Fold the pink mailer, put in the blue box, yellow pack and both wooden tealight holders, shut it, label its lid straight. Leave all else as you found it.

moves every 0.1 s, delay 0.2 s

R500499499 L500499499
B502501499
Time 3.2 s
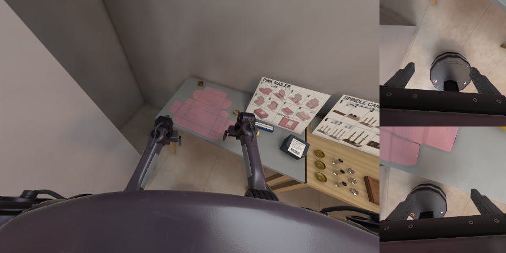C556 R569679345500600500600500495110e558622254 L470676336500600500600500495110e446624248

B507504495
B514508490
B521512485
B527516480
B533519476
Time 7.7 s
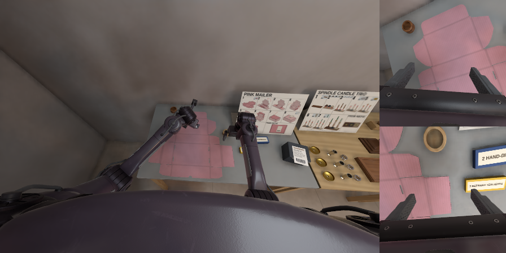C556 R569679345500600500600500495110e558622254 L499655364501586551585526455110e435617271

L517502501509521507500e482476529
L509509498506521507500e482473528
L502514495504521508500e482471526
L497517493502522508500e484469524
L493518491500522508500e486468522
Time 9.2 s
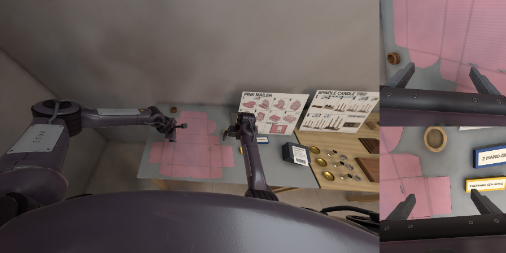C556 R569679345500600500600500495110e559622254 L477675358513592538499539408110e409570303

L467501494494499505500e498486502
L475500495496500504500e498490501
L483499496497500503500e500495501
L492499497
hold
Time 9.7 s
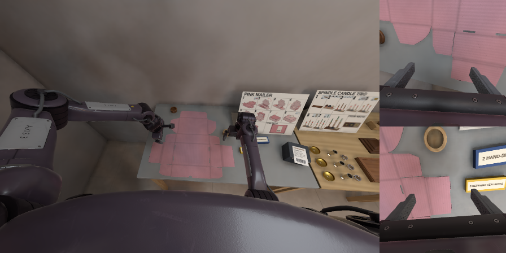C556 R569678345500600500600500495110e559622254 L456677354503596527494527404110e406561304

hold
L500499499
L500499499
hold
L501498498
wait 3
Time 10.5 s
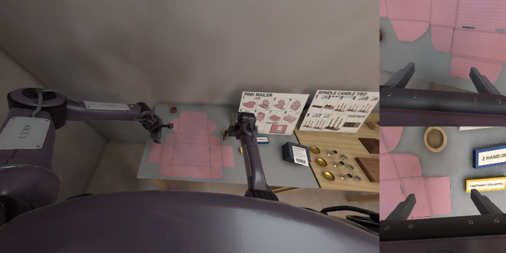C556 R569678345500600500600500495110e559622254 L454677354502597526495526404110e405561303

R500499500
R499498503501499499500
R498496508503498497500
R497495513505496496500
R495493517507494495500
R491491521508493494500
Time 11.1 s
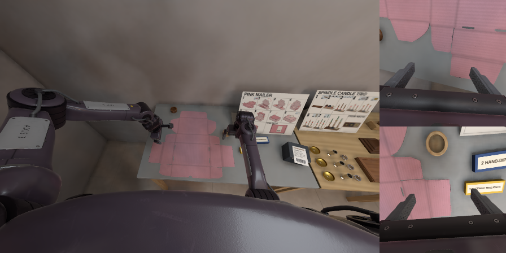C556 R568677348503600503600497497110e560622255 L454677354502597526495526404110e405561303

R488490525510492494500e511496510
R484490527511490494500e514495511
R480490526512488494500e514494511
R474492525513486495500e515493511
R469494522512485496500e516492513
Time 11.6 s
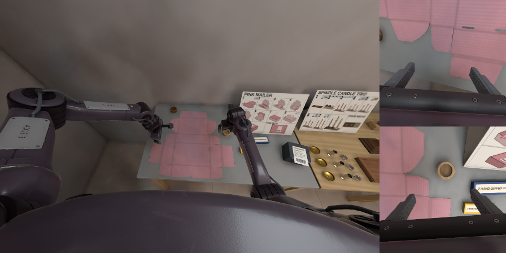C556 R562673360512597519599486510110e565620258 L454677354502597526495526404110e405561303

R467495518512484497500e518491514
R465494515512482497500e519489515
R465495511510481498500e520486517
R464496506508480500500e519484518
R460492503508478500500e516482521
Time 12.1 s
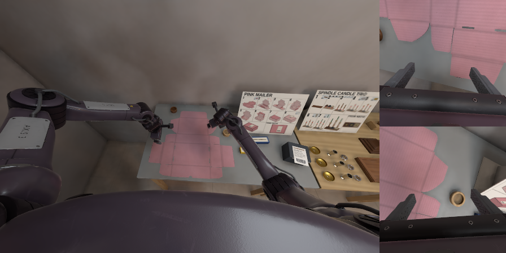C556 R543670372509588547589471536110e576616264 L454677354502597526495526404110e405561303

R454484504508477499500e512480525
R453481503507477498500e508477529
R458483498506478497500e507475528
R467490492504479496500e508473526
R476497487502480495500e507473524
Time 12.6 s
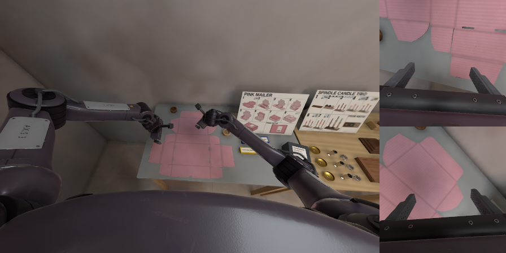C556 R519664375489580559566462565110e584605276 L454677354502597526495526404110e405561303

R487503483500481494500e507472521
R498507481498483493500e507471519
R509511480496485492500e507471517
R517514480495487492500e507472515
R525515481494490492500e507473512
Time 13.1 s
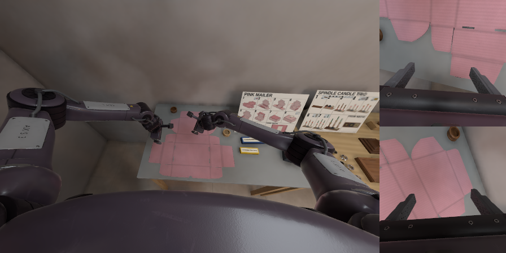C556 R511665367479582553534455583110e589590288 L454677354502597526495526404110e405561303

R531514482494492491500e506474510
R536512483493494491500e504475509
R539511483493495491500e504477507
R539509485493497492500e504479505
R539507486493498492500e504480504
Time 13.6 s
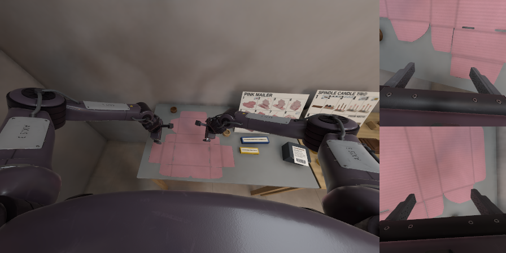C556 R527673357485591540512462592110e594575294 L454677354502597526495526404110e405561303

R537505487494499493500e502483504
R533503489495500494500e501486503
R528502490496501494500e501489502
R523501492497501495500e500491502
R517500494497500497500e499494502
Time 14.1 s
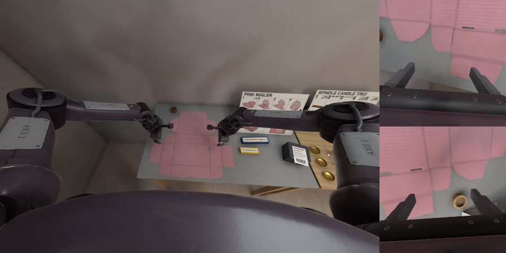C556 R547676351497596529506471596110e598564295 L454677354502597526495526404110e405561303

R510499496e499497501
R505500497
R501500498
hold
hold
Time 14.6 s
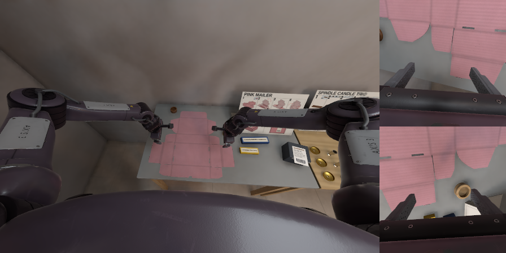C556 R554677348501597526505474596110e599561295 L454677354502597526495526404110e405561303

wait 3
R500498498
hold
R500498499500501499500
R500499499
R500499499500500500500
R501502499500500500460 L498502499500500500460
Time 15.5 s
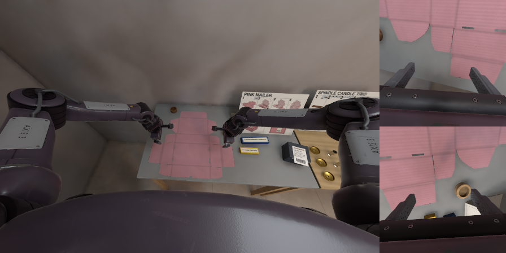C556 R554677348502597526505474596110e599561295 L454677354502597526495526404110e405561303

R505513501500500500460 L495513502500500500460
R509525503500500500460 L491524504500500500460
R511529504 L490529505
R512528504500499501460 L489529506501500500460
R511528504501499501460e493523498 L489528505501499500460
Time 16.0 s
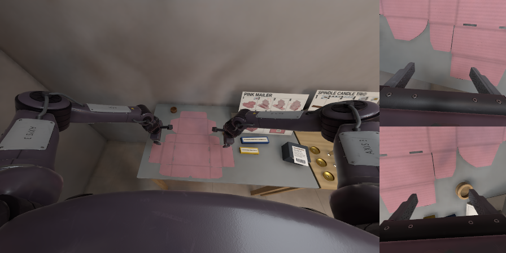C556 R556683350502597525505474597094e597564296 L452683355502597525495525403105e406564304

R511527503501500500460e491523498 L491526504500500500460
R508524501500500500460e488521499 L494524503500500500460e512522498
R504521501500500500460e487518500 L495521501501500501460
R502520500501500500467e486516501 L497520499501500500467
R500516499e487513501 L499516499500500500500
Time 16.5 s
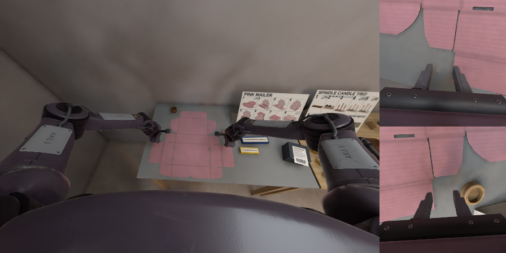C556 R562698352501597525505475597033e593575294 L447698358501597525495526403033e411575303

R500508499e492509500 L500508499
L500501499
hold
hold
L500502499
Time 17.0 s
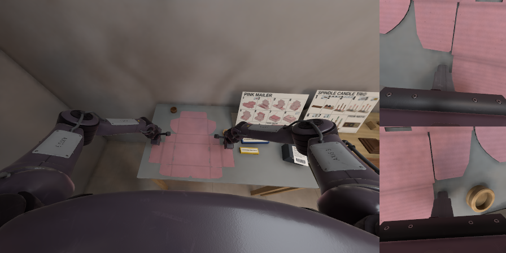C556 R562705353501596526505474596000e590580295 L446705359501597526495526404000e415580303

L500503499
hold
hold
R500500496 L500501497
R500499494 L500499495
R500499487 L499499488
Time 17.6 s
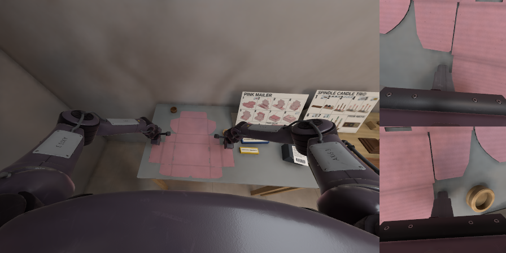C556 R562705353501596527505473596000e590580295 L446705359501597526495526404000e415580303

R499499480 L499499480
R499499477 L498499476
R499498479 L499498479
R500494489 L499494489
R498490495500500500510 L503490497499500499513
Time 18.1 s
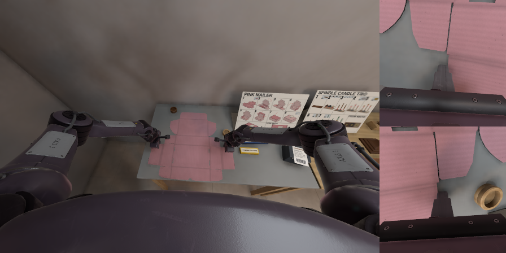C556 R562705345501596526505474596000e594579292 L446705352501597526495526404000e410579300

R486490485 L520491495496501493500
R473492469501500500519e502497500 L537494487493502487525
R468492461502500499500 L543494483491502484500
R468492459503500499528 L544494483491502483537e507504502
R468493459 L544494483491502483500
